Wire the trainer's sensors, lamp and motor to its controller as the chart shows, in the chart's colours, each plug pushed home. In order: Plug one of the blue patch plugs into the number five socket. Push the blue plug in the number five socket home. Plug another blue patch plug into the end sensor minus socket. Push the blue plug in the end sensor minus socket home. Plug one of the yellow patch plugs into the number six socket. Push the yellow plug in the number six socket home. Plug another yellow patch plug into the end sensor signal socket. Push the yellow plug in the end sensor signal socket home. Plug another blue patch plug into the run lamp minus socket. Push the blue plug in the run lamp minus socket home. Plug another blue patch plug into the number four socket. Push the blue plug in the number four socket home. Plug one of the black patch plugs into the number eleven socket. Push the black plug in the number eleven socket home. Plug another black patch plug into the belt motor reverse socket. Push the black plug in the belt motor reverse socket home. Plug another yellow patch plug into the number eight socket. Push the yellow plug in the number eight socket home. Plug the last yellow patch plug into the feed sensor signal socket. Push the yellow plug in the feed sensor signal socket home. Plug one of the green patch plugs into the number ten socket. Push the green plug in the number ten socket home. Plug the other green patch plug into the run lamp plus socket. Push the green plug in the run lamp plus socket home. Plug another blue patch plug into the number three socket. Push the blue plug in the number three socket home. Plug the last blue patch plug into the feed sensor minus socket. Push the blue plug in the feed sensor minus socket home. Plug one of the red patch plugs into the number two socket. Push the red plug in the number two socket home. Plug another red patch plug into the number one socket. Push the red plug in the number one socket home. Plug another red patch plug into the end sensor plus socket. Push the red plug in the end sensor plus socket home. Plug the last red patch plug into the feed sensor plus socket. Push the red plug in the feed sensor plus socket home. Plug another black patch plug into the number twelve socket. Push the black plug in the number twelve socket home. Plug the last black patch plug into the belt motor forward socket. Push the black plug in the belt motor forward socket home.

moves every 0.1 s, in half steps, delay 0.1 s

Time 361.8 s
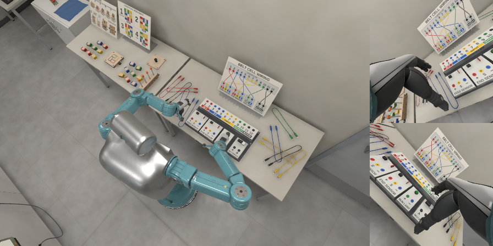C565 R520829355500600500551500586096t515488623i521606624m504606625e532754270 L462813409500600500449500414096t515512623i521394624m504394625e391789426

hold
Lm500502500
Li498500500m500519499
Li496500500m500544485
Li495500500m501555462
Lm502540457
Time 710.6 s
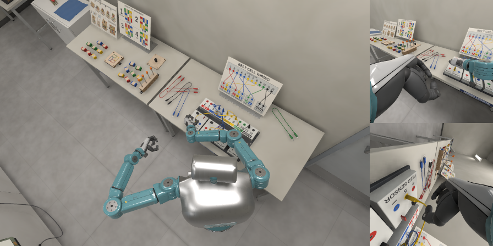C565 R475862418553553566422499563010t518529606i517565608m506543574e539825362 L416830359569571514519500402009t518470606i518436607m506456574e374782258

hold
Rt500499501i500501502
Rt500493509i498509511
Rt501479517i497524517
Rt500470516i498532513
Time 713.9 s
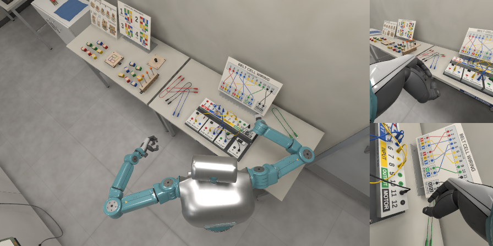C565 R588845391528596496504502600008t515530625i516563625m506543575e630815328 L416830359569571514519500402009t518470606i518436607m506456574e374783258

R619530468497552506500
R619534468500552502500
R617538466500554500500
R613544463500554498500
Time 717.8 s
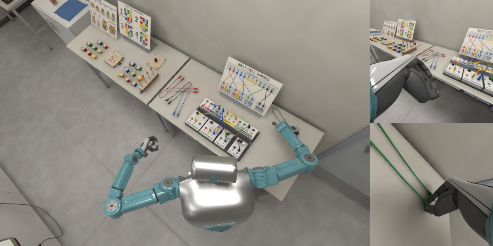C565 R649887382513595472592499539000t515536624i516560626m506544574e634815319 L416830359569571513519500402009t518470606i518436607m506456574e374782259

Rt501510497m500500497
Rm500500497
Rm500500497
hold
Rm500500497
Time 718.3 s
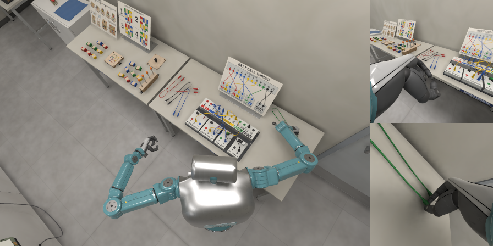C565 R649887382513595472592499539000t515537624i516559625m506544568e634815319 L416830359569571513519500402009t518470606i518436607m506456574e374782259

hold
R498502498
R495486491t501508497i501491497m500500497
R488468478498500502500
R478466451498498504500t501505499i501494499m500500497
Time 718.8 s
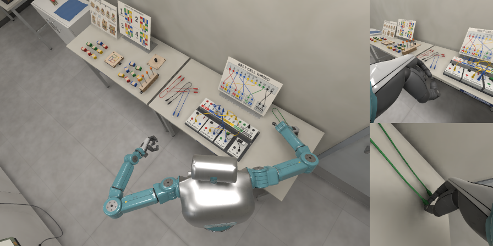C565 R648885381512595472592500539000t515537624i516559625m507544565e634814318 L416830359569571513519500402009t518470606i518436607m506456574e374782259

R467480426t501503499i501497499m500501500
R452496410498504502500i501496499m500500502
R441508406498512502500t500505499
R440516414498520502500i500495499
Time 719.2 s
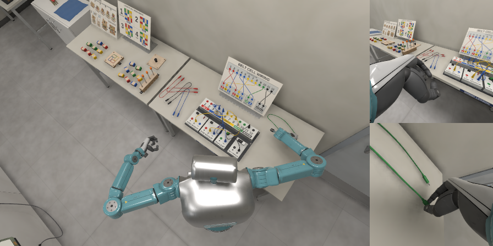C565 R640882365511595471593501538000t515536624i516559625m507544565e638802312 L416830359569571514519500402009t518470606i518436607m506456574e374782259

R446520427500522500500t500507498i500494498
R456522444500518500500t501507498i501493498m500500499
R470522462500514500500t501506498
R484514482t501505498i501495498
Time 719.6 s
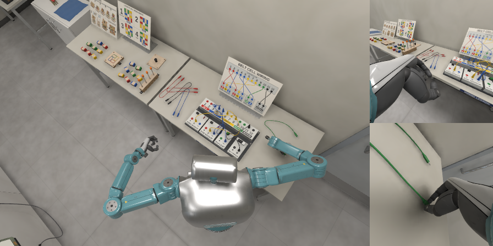C565 R629886351507595470597501525000t515537624i516559625m507544566e639800310 L416830359569571513519500402009t518470606i518436607m506456574e374782259

Rt500503499i500496499
Rm500500501
R500502500t501504499m500500502
Rt501505498i501494498m500500501
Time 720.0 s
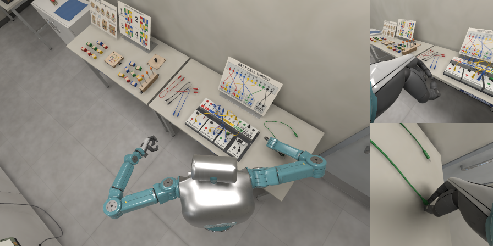C565 R628887350506595470597501523000t515536624i516559626m507544566e639801310 L416830359569571513519500402009t518470606i518436607m506456574e374782259

Rt501506498
Rt501507498i501493498m500500499
Rt500503499i500497499
Rt500500501i500500501m500500501
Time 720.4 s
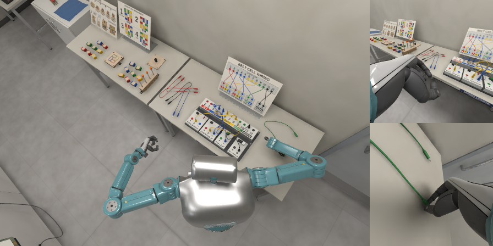C565 R628887350506595470597501523000t515537624i516559625m507544566e639801310 L416830359569571513519500402009t518470606i518436607m506456574e374782259

R500502498500498502500t500499500i500501500m500500501
R500498496t500498500i500502500
R501492490i499503500
R504480484t500497500i499503500
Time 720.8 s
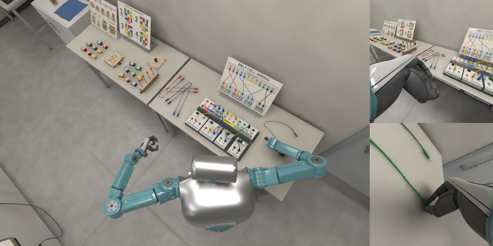C565 R628886349506595470597502524003t515534624i516561626m507544567e639799310 L416830359569571513519500402009t518470606i518436607m506456574e374782259

R505468478t500495500i499504500m500500502
R507460475i500503500m500501503
R507468479t500497500m499501504
R503484488m499500502
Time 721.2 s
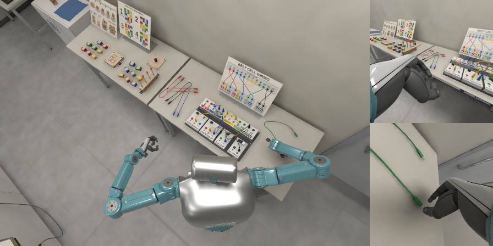C565 R629880345506595470597501524009t515530624i515564626m507545569e639791308 L416830359569571513519500402009t518470606i518436607m506456574e374782259

Rt500499500m500500502
Rm500500502
Rm500500502
Rm500500502
hold
R498496502500500502500t500501500i500499499m500499501
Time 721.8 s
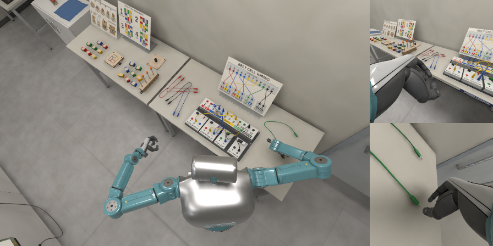C565 R630879344506595470597502524010t515529624i515565626m506544573e639788307 L416830359569571513519500402009t518470606i518436607m506456574e374782259

R491478507501494508500m500499501
R484458514502484516500i500499500
R471442527505476525500
R461436538508472531500e488440462
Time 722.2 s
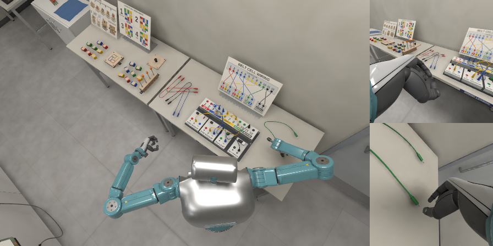C565 R626871347498596471593512534008t515530624i516564625m506543574e638779304 L416830359569571513519500402009t518470606i518436607m506456574e374782259

R450436546512468538500
R443438552513466540500
R441440553518464538500
R442444551520464537500
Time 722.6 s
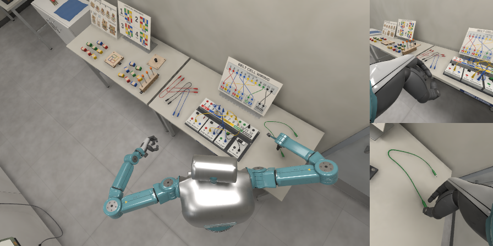C565 R614858357479595478576530557008t515530624i516564626m506543574e636771296 L416830359569571513519500402009t518470606i518436607m506456574e375783259

R444446548522462537500
R444448544524462537500
R449448538526464535500
R452450533526464533500
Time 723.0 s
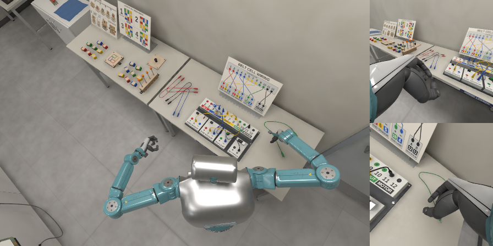C565 R602848366462591484553536577008t515530624i516564626m506543574e635769292 L416830359569571513519500402009t518470606i518436607m506456574e375783259

R454452529528464532500
R455454525530466532500
R451458520533468530500
R448464518535468528500
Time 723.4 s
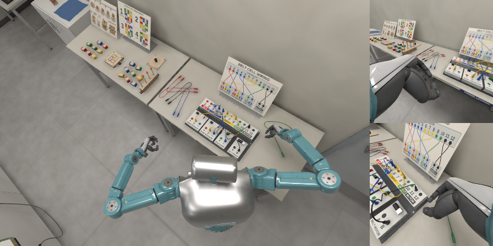C565 R590836372444582491520524595008t515530624i516564626m506543574e636774286 L416830359569571513519500402009t518470606i518436607m506456574e375783259

R442472515533472526500
R444478515529476524500
R452484512524484519500
R469488510519490512500
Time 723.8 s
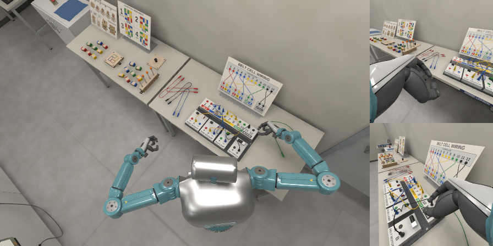C565 R579831375432573497500505600008t515530624i516564626m506543574e638782286 L416830359569571513519500402009t518470606i518436607m506456574e375783259

R483494504509496507500
R494498501
hold
hold
hold
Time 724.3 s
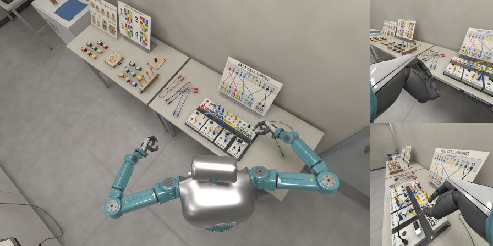C565 R576830376429571499499501600008t515530624i516564626m506543574e638783287 L416830359569571513519500402009t518470606i518436607m506456574e375783259

B499498497
B498495489
B496490478
B493485467
B491480456
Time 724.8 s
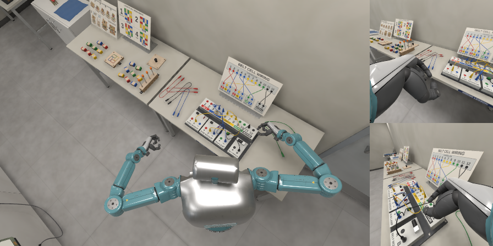C565 R582830373429571501502501600008t515530624i516564626m506543574e641783281 L421830361570571511516500401009t518470606i518436607m506456574e376783262

B489476447
B487472439
B486470433
B485468428
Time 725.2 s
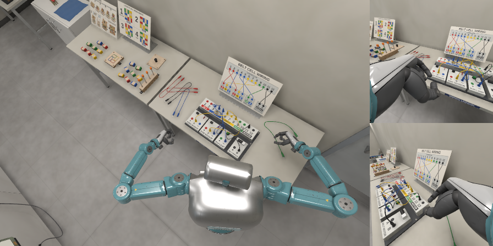C565 R607830356430571512518501598008t515530624i516564626m506543574e651783256 L447830370571571500500500400009t518470606i518436607m506456574e387783279

B484466425
B484466423
B484466424
B484467426
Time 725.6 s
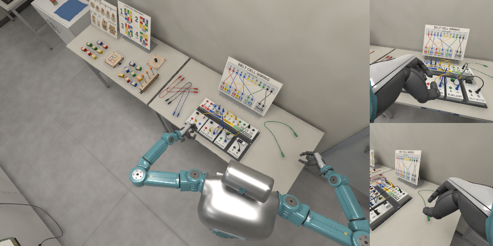C565 R642830320436571530543501590008t515530624i516564626m506543574e659783207 L491830374568571482474500403009t518470606i518436607m506456574e412783305

B485469430
B486472435
B488474443
B490478451
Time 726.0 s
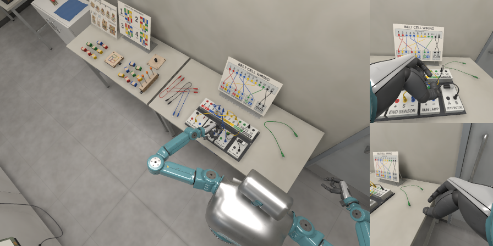C565 R661830289443571541559501581008t515530624i516564626m506543574e657783180 L522830371563571469457500410009t518470606i518436607m506456574e429783315

B492483461
B495487471
B497492483
hold
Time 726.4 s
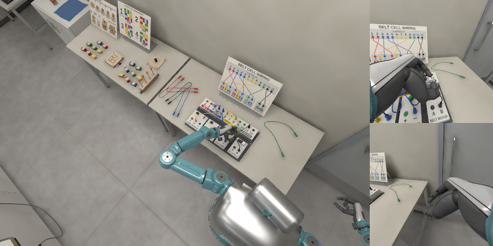C565 R670830265449571549569500572008t515530624i516564626m506543574e652783157 L544830364559571461445500416009t518470606i518436607m506456574e444783322

hold
hold
hold
hold
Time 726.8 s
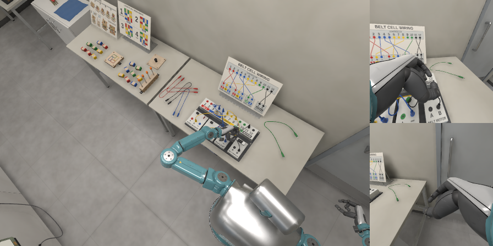C565 R670830265449571548569501572008t515530624i516564626m506543574e652783157 L544830365559571461445500417009t518470606i518436607m506456574e444783322

hold
hold
L524512499500506500500
L553524498500514502500
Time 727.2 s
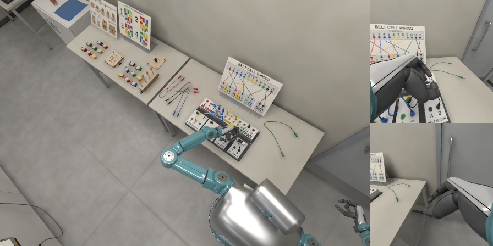C565 R670830265449571548569501572008t515530624i516564626m506543574e652783157 L544830365559571461445500417009t518470606i518436607m506456574e444783322

L578538501499522506500
L593548501499528508500
L606556503499536510500
L614560504499542510500
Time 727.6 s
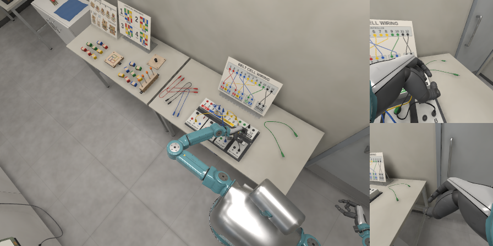C565 R670830264449571548569501572008t515530624i516564626m506543574e652783157 L561839364547573451431497428009t518470606i518436607m506456574e458798344

L618562504499544510500
L619562502497544508500e647584568
L619562500496540503500e651564550
L619560498496534500500e650558530
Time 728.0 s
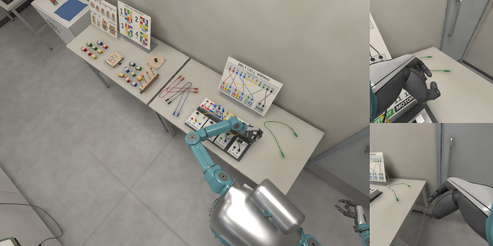C565 R671830265449571548569501572008t515530624i516564626m506543574e652783157 L582850365527574438414490451009t518470606i518436607m506456574e480814357

L617562496495526495500e642556509
L616564494495518491500e636550494
L610570489495512487500e625546479
L600576486498508486500e617544468
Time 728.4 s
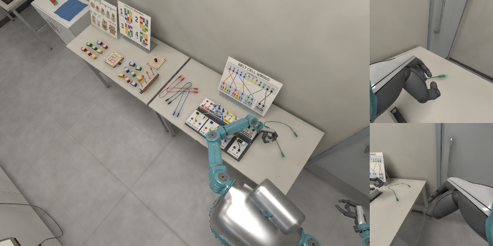C565 R671830264449571548569501572008t515530624i516564626m506543574e652783157 L609865364515570430404492472009t518470606i518436607m506456574e518828359

L581578483498506486500e601538462
L560576483499504490500
L540562487501502494500
L523542491500502498500
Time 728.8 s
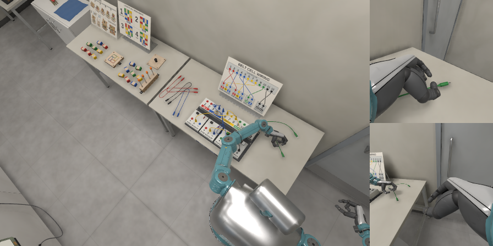C565 R671830264449571548569501572008t515530624i516564626m506543574e652783157 L625881360516567427403499477009t518470606i518436607m506456574e537834352

L511522495
hold
hold
hold
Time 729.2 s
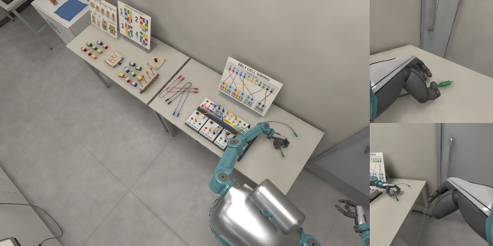C565 R671830264449571548569501572008t515530624i516564626m506543574e652783157 L627885359516566427402500478009t518470606i518436607m506456574e541834350

L503504478502498500500
L505510456
L506516448
L507518457500498500500
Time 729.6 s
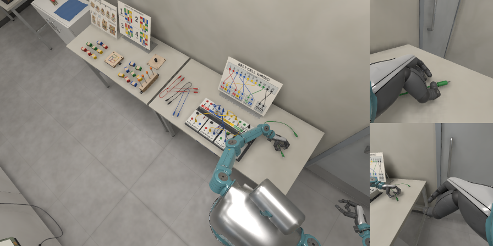C565 R670830264449571548569501572008t515530624i516564626m506543574e652783157 L628886354517567428403500477009t518470606i518436607m506456574e536838350

L506522470
L502526484
L501520492
L500514496
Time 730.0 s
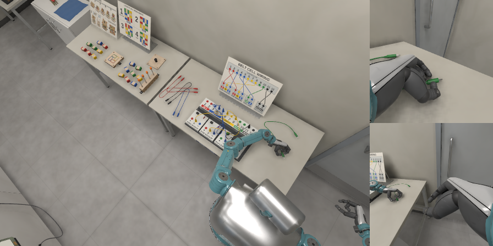C565 R671830264449571548569501572008t515530624i516564626m506543574e652783157 L629890348517567428403500477009t518470606i518436607m506456574e535840348

L500508500
hold
Li500499501
Lt499500501
Lm500500501
